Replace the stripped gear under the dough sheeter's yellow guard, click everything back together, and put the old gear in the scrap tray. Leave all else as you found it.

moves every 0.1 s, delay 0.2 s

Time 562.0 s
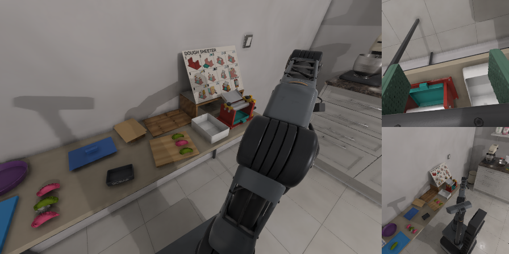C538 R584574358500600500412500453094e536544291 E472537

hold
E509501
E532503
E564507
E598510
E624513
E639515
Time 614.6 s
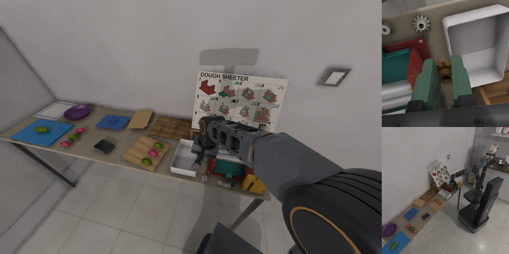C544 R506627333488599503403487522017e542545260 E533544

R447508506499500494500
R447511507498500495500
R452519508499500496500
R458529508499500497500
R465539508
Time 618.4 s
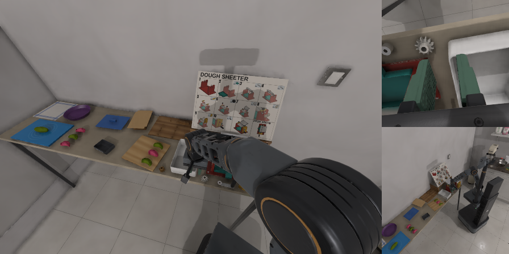C544 R511644326500600500403500522028e540546263 E533544

R504513499
hold
R500500500
hold
R500501500
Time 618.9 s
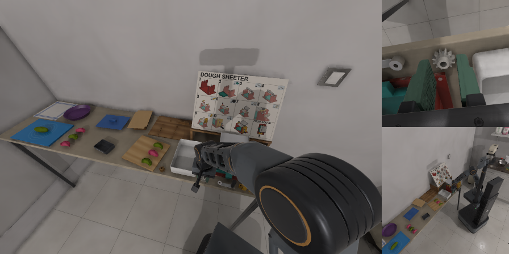C544 R516653324500600500403500522028e539548265 E533544

R503508503500498500500
R505515506500496500500
R506521508500495500500
R506522507500495501500
R504518504
R501512501501499500500
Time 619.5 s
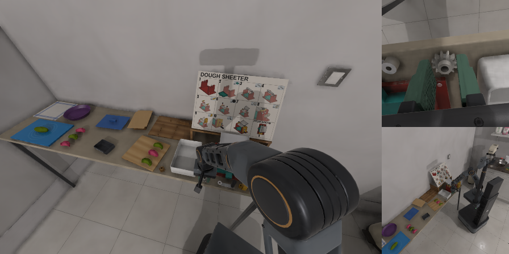C544 R518661327500600499401500516028e538551271 E533544

R500506500
hold
hold
R500501500500500500472
hold
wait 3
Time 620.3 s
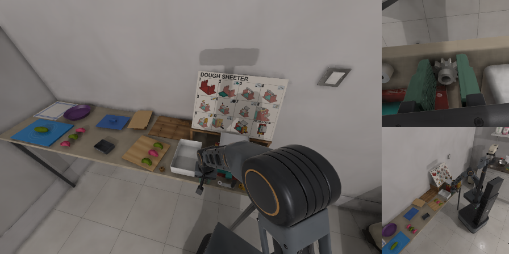C544 R518665328500600500401500515028e538553273 E533544

hold
hold
hold
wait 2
R500490500
R501478500
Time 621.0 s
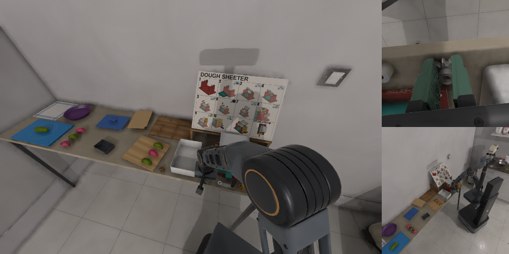C544 R518665328500600500401500515017e538553273 E533544

R505465498500501500500
R509457496499502500500
R516453492499503500500
R522453490500504500500
R531457490501504503500
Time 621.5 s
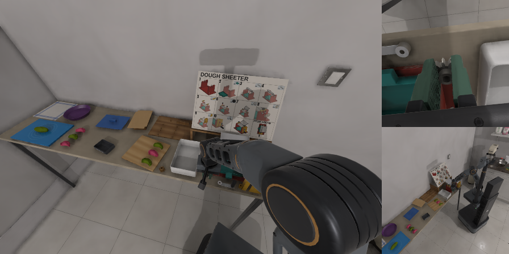C544 R522646326499600500402499517017e543545261 E533544

R537464493501504505500
R545473498501502508500
R548481501502501511500
R551486503503500512500
R551487504503500512500
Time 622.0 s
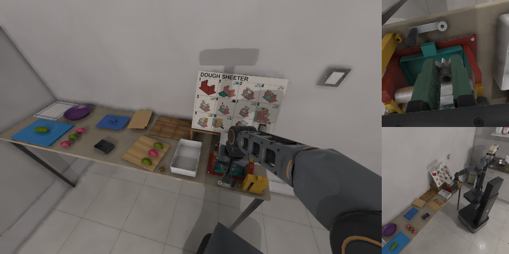C544 R543628323487599503403487522017e553540246 E533544

R551488504503500513500
R551489504503500514500
R550492504504500518500
R547495504506500524500
R540499504507501527500
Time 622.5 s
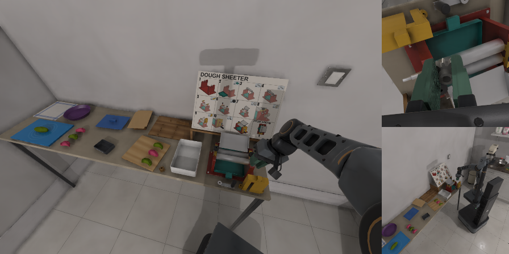C544 R571622325460591509411459520017e561541250 E533544

R532502504507501529500
R526505504507500530500
R522506503507500530500
R515506504508501530500
R509505506508503530500
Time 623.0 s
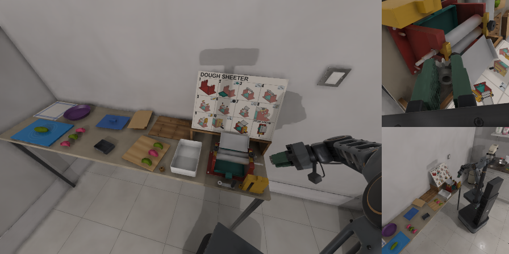C544 R588623327419556519445417512017e581551263 E533544

R503505507508504530500
R499504507508505528500
R497503506506504522500
R498502505504503515500
hold
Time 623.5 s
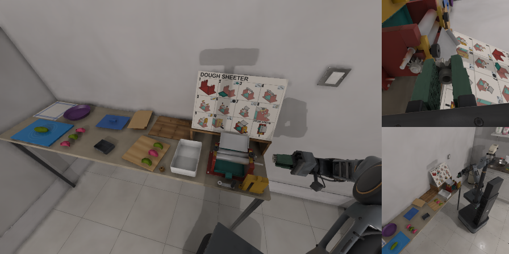C544 R590625330405507530493400501017e594564272 E533544

R499501500500500502500
hold
R500500500
R501501500
R501510501500499500500
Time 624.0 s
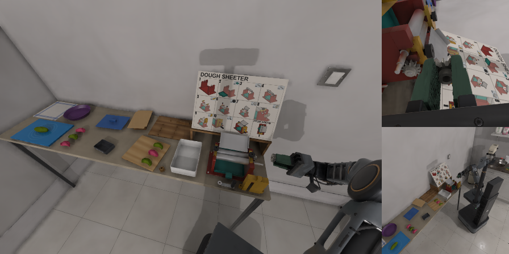C544 R590625331405500531500400499017e595565273 E533544

R503522501500497500500
R505535502500495500500
R505543502500494500500
R495533504500496500500
R485516505
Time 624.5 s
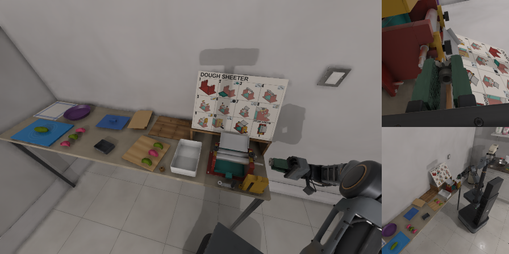C544 R592639331403500524500400499017e600576279 E533544

R482504504
R486500503
R492500502
R497500500
hold
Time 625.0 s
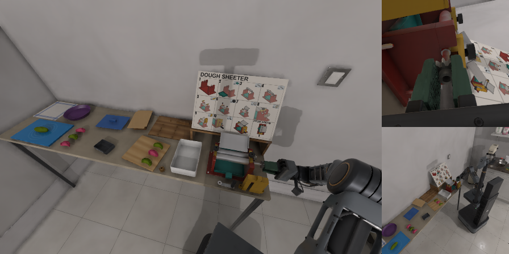C544 R585643333403500523500400499017e598577282 E533544

hold
R498500501
R496500501501499500500
R492500502
R489500503
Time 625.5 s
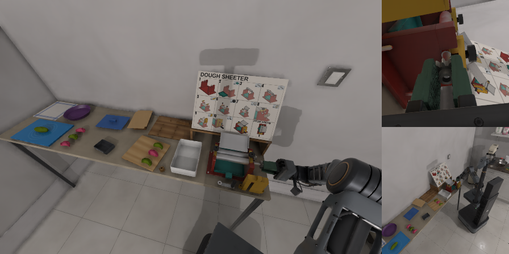C544 R584643333403500523500400499017e598577282 E533544

R487499503
R488499502
R493500501
hold
hold
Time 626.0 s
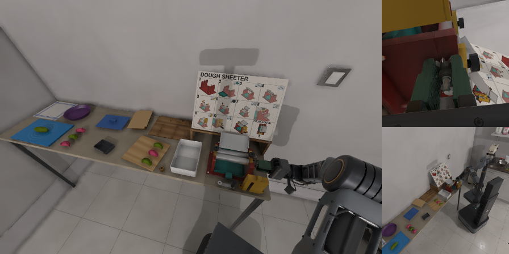C544 R578643335403500522500400498017e595576283 E533544

hold
R498500501
R495500501
R494500501
R495500501
R496500501
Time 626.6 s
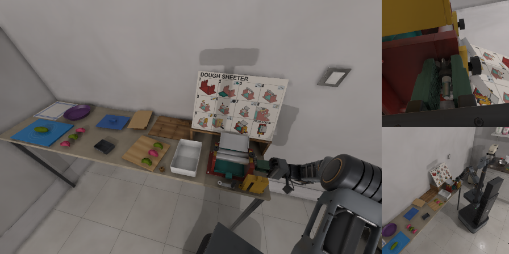C544 R577643335403500523500400498017e594576284 E533544

R495500501500500500500
hold
R495500501
R494500501
hold
R495500501
R497500501
R500500500
R502500499
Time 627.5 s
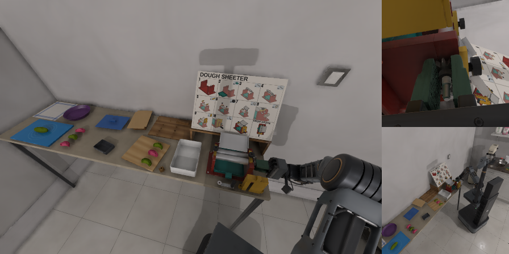C544 R577643335403500523500400498017e594575284 E533544

R503500499
hold
hold
R501500500500500500515
R500500500500500500512
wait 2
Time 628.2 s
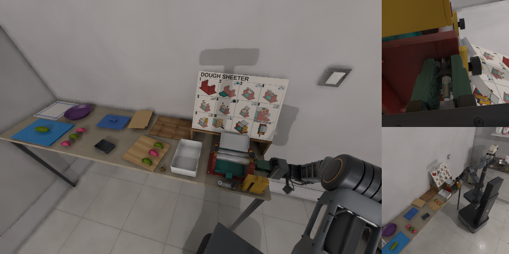C544 R577643335403500523500400498017e594576284 E533544

hold
R499500500
hold
hold
hold
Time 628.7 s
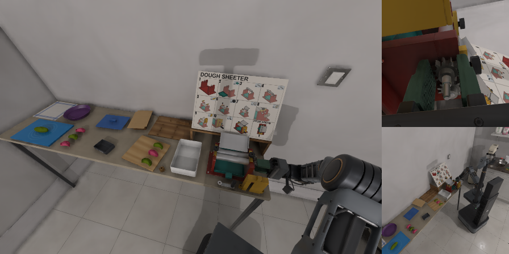C544 R577643335403500523500400498029e594576284 E533544

R511500497
R522498494500500498500
R528491489498500492500
R527481484496500484500
R521472481494500476500
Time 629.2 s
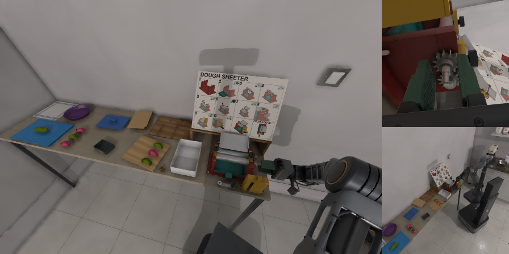C544 R585642332403505523495400500029e597574280 E533544

R514469480493499471500
R508471481491498469500
R503476482490498469500
R496484484489497470500
R490491485488496471500
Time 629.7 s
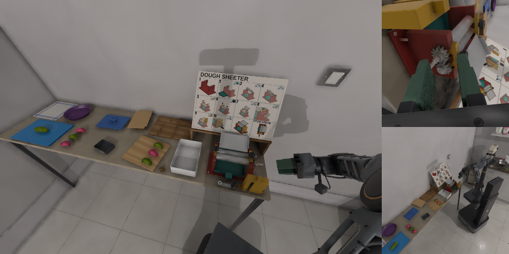C544 R592627322418555517446417513029e584552263 E533544

R485496487486496471500
R483500488486496471500
R482501488486496471500
R482501488486496472500
R479501489486496473500
